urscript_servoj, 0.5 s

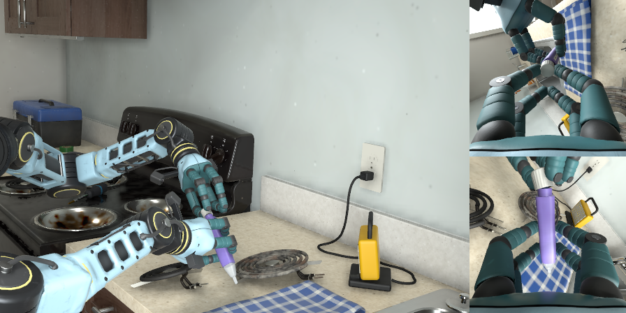R joints 70 7 -84 87 39 -26 84, 507 241 132, 40 85 -35, 80 -13 59, 16, tips 19 -17 130, 19 16 130, -19 17 131, -19 -16 130. L joints -7 62 24 117 -77 66 133, 482 297 187, 55 -65 -52, -16 53 -83, 14, tips 19 15 131, 19 -16 131, -19 -6 130, -19 6 130. Torso joints 729. Camera 688 -821 514, -15 97 -19, 99 16 4
servoj([1.2200, 0.1191, -1.4746, 1.5108, 0.6846, -0.4483, 1.4594]) # right
rq_move(217) # right
set_thumb([0.019, -0.017, 0.130]) # right
set_index([0.019, 0.016, 0.130]) # right
set_middle([-0.019, 0.017, 0.131]) # right
set_ring([-0.019, -0.016, 0.130]) # right
servoj([-0.1232, 1.0794, 0.4196, 2.0416, -1.3516, 1.1478, 2.3182]) # left
rq_move(223) # left
set_thumb([0.019, 0.015, 0.131]) # left
set_index([0.019, -0.016, 0.131]) # left
set_middle([-0.019, -0.006, 0.130]) # left
set_ring([-0.019, 0.006, 0.130]) # left
set_torso([0.729])

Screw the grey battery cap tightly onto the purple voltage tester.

servoj([1.2195, 0.1191, -1.4743, 1.5116, 0.6836, -0.4482, 1.4595]) # right
rq_move(252) # right
set_thumb([0.019, 0.009, 0.117]) # right
set_index([0.019, -0.025, 0.103]) # right
set_middle([-0.020, -0.026, 0.099]) # right
set_ring([-0.019, 0.026, 0.097]) # right
servoj([-0.0923, 1.1413, 0.3829, 2.0423, -1.3635, 1.1465, 2.3687]) # left
rq_move(255) # left
set_thumb([0.019, 0.008, 0.128]) # left
set_index([0.019, -0.004, 0.127]) # left
set_middle([-0.019, 0.003, 0.126]) # left
set_ring([-0.019, -0.003, 0.126]) # left
